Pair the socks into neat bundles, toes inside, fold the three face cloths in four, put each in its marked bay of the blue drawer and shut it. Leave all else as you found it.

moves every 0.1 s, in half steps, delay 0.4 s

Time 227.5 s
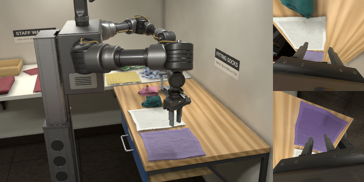C522 R537671567500600500422500437037e527578510 L546671671496591458599500490068e514590744

R501500502 B502499456
L499500502 B502499462
B502499468
B501499475
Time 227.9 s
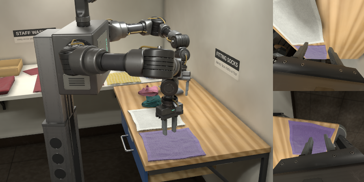C522 R528672548500600500413500451037e510578494 L555671650488591459596500473068e535590727

L501500502 B501499481
R501498502 B500499487
L499500503 B500499494
L499500503
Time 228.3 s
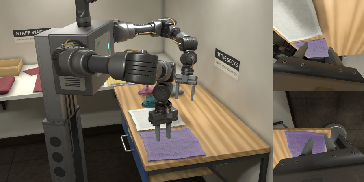C522 R522672538500600500408500461037e499578487 L559671636484591461593500463068e546590716

hold
hold
R500500500
hold
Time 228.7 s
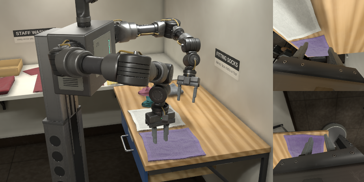C522 R519671535500600500407500464037e496578485 L559671632483591461592500460068e548590714

hold
hold
R511504506500502500500 L500504496502496499500 B500500500
R525510513500504500500 L500510489506492499493
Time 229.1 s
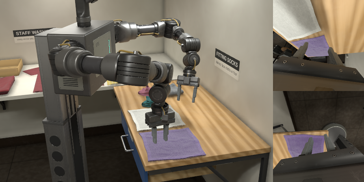C522 R519671535500600500407500463037e496577485 L559671632483591461592500460068e548590714

R548520525500506500500 L498520481513484499500
R569528533500508500497 L500530474519478498487
R580532539500510500500 L498534470523474497500
R584532542500512500500 L499534468523472497493
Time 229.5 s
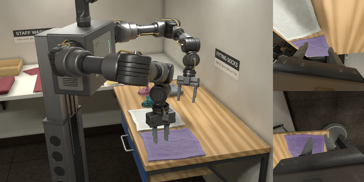C522 R523673537500600500406500465037e497578487 L559672631485592463593501464068e549590712

R581532541499512498500 L498532470523472497500
R581530541499512498500 L495532469523472497494
R583530540499512498500 L495532469522474495500
R583532540499512498500 L495534469522474495494
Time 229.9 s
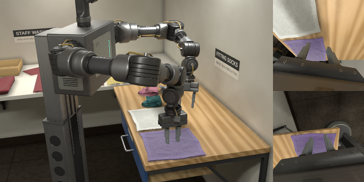C522 R537678544499600500404499471034e506583498 L559678625491596473598503479048e553592701

R583534540499512498500 L496534471523472497500
R578530538499510498500 L497530473521474497500
R562522532499508498500 L497522477516480497500
R539514520 L496514486510488498500
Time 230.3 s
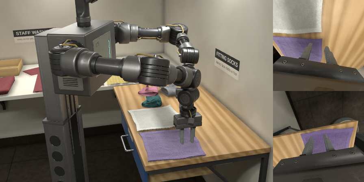C522 R553685552500600500402500479034e515589514 L558685619498599488600502499036e556595685

R517506508500502500500 L498506495506494499500
L499502498502498499497
L500498500500500500500
hold
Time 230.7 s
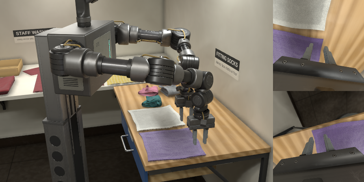C522 R567690559500600500401500485034e519594529 L558690615500600499599500514036e556598671

hold
L500500500
hold
hold
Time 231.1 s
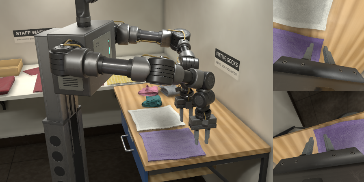C522 R567690559499600500401499485034e519595531 L558690615500600500599500514033e556598670

R500504500 L500506500
R500512500 L500512500
R499524503 L500522500
R499532503500502500497 L499530498
R499536503 L499536498e497518493
R501536502 L499538498
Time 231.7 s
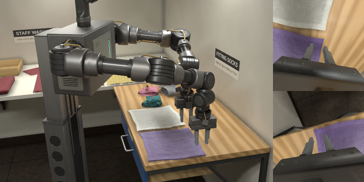C522 R567691559500600500401500485034e519595531 L558691615500600500599500514033e556599670

R500536500 L500536500
R500534500 L498534501
R500528500 L500526500
R500516500 L500516500
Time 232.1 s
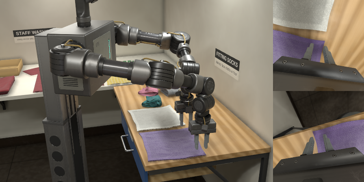C522 R567698559499600500401499486031e519600533 L558698614500600500599500515033e555602669

R500508500 L500508500500500500497
hold
hold
hold
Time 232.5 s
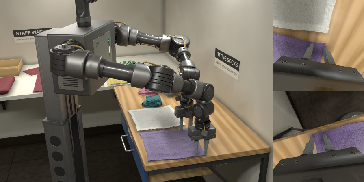C522 R567703559499600500401499486031e519604535 L558703614500600500599500514033e554606668

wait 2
R497506499500500500495 L498506501500500500495
R493506499500500500490 L496504500500500500490
R490504498e499492487 L493504499
R490504498500500500490 L491504500500500500493
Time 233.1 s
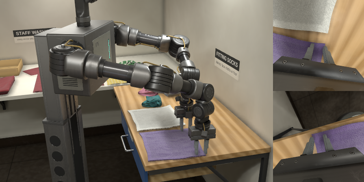C522 R567703559500600500401500486031e519604535 L558703614500600500599500514031e554606668

R493504499500500500492 L491504500
R490504498500500500490 L492504501500500500493
R490504498500500500493 L491504500501500502493
R492504497501500502494 L492504501
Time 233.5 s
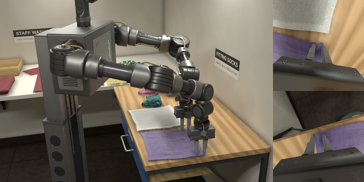C522 R566703559500600500401500486021e519603534 L557703614500600500599500514016e554606668

L494504501
R497504497
hold
hold
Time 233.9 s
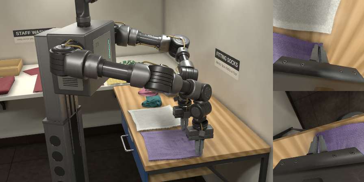C522 R564703559501600500401500486005e519603532 L555703614500600500599500514006e554606668

R497504497500500500490
hold
hold
hold
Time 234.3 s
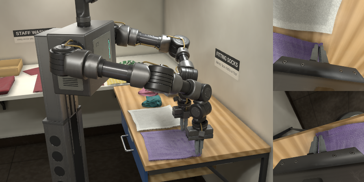C522 R564703559500600500401500486005e519603531 L555703614500600500599500514006e554606668

R498498496 L498498501502500499500
R497488497499500498500 L496488502
R492472497498500496500 L492474501501500497500
R488458497500500496500 L487460501500500496495
R483452496502500495500 L482452499501500493500e506462499
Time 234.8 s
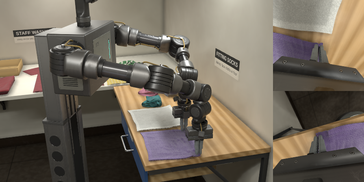C522 R564703559500600501401500486004e518603531 L555703614500600500599500514006e554606668

R479454496502500495500 L479452496501500493500e506454489
R474458496500500496500 L473456494502500495500e505450481
R469462494500500496500 L470462496502500495500e503446477
R465466494500500496500 L465468496e501446471
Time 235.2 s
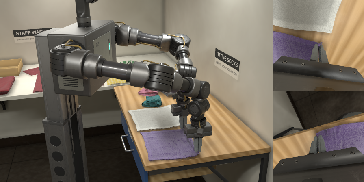C522 R562697559503600500401503486004e518597524 L553697614503600500599497514004e555602668

R461470495500500496500 L459470496500500496500
R458474494500500496500 L456474495500500496500
R456478493500500496500 L456478495502500495500
R456482493502500495500 L456482493502500495500
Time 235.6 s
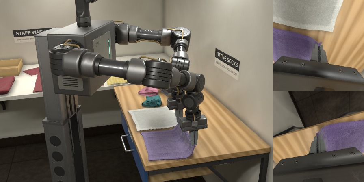C522 R556688558506600501401507486004e515592515 L548688613507600501599493514004e556591664

R453486492502500495500 L453484492e489464450
R453490492500500496500 L451490493500500496500e488462447
R451494493500500496500 L451494493502500495500e486466443
R451500493500500496500 L449500494e480480439
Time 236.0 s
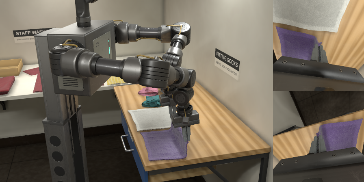C522 R548683557510599501401510486004e512589508 L539683612511599501598489514004e555587658

R451506493500500496500 L452504495502500495500e480488439
R450510491500500496500 L452510495e480504443
R453506492500500496500 L454508494500500496500
R451516493500500496500 L454516494502500495500
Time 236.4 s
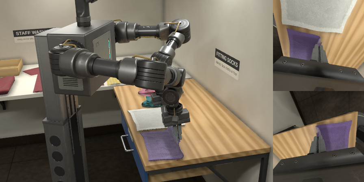C522 R538681555514599502402514486004e508588502 L529681610514599502598486514004e552580647

R454520494500498496500 L454518494501500493500
R460524493500500496500 L458524494501500493500
R463532494500500496500e492526492 L463530494
R468538497501500493500e490534491 L468538497502500495500
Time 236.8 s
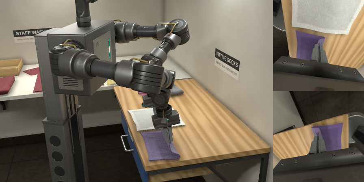C522 R528683554517599503402517487004e506591497 L519683609517599502598483514004e548582635

R474540496501500493500e487538490 L475540498501500493500
R479544496501500493500e485544491 L480544498501500493500
R483544496499500494500 L484544498499500494500
R490536498500500496500 L491536500500500496500
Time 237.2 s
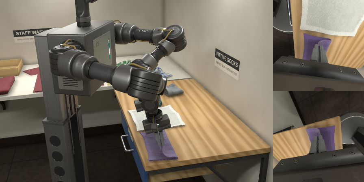C522 R520689552520598503403521486004e504596495 L511688608520598503597479514004e542589625

R497524499 L496524502
hold
hold
R500500500 L498500501
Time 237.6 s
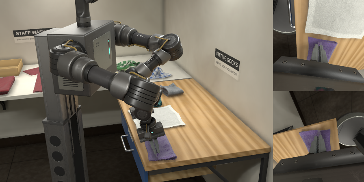C522 R516697552525597503404525486004e501604494 L507697607525597503596475514004e538598619

hold
hold
L501500502
R499500503 L504500505
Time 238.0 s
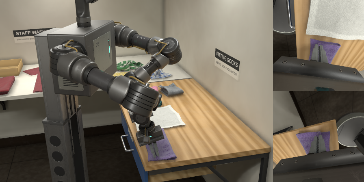C522 R516699552525597504404525487004e501606493 L507699607525597503596475514004e537599619

R499500507 L509500511
R500502509 L510502513
R501504506 L506504508
R498506501499500503513 L499506503501500502513
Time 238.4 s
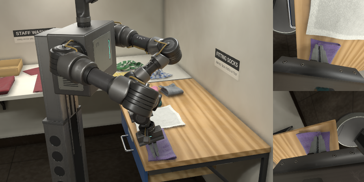C522 R516699552525597504404525487004e501606493 L507699607525597503596475514004e538599619

R492506497498500510500 L493506499500500509500
R488504497497500514524 L488504499498500516524
R487502499497500519500 L487502499497500519500
R487500501497500519511 L487500499497500519519
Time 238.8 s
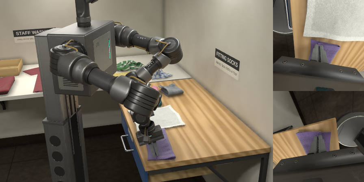C522 R516700553524597504404525487004e501606495 L508700609525597503596475514004e539599621

R487498499497500519500 L487500499497500519500
R486498497497500519511 L486498497497500519512
R486498497497500519500 L486498497497500519500
R488498499497500514500 L488498499497500514500
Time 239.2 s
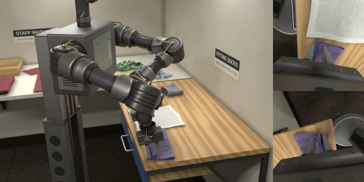C522 R513701553513599502402513486039e503605496 L506701609513599502598487514038e544600629

hold
L497498499499500503500
hold
L500500500
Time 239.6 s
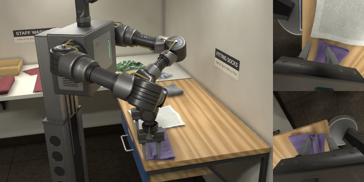C522 R511700552501600500401501486050e505604498 L503700608501600500599499514050e547601636

hold
L501498502
L500488500
L500478500
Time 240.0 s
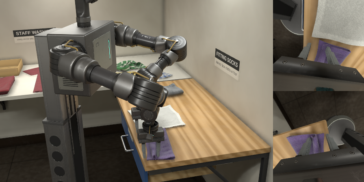C522 R510700552500600500401500486050e505603499 L503700608500600500599500514050e548601637

R491498500 L507472501
R484498498 L516472502e508464508
R479500496 L523482503e512472517
R477500497 L526494504
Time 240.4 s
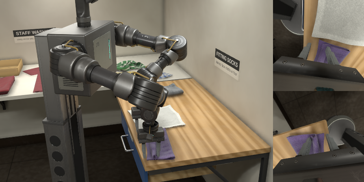C522 R510700552500600500401500486050e505603499 L503698608500600500599500514050e548599637

R474502496 L524508505
R475502498 L521518504
R474502496 L512526501
R479500496 L504524500
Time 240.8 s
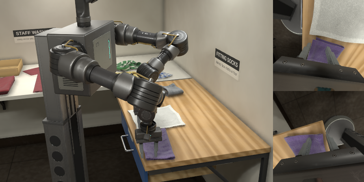C522 R507700552500600500401500486050e504604498 L507694609500600500599500514050e550594640

R486500497
L500504500
hold
hold
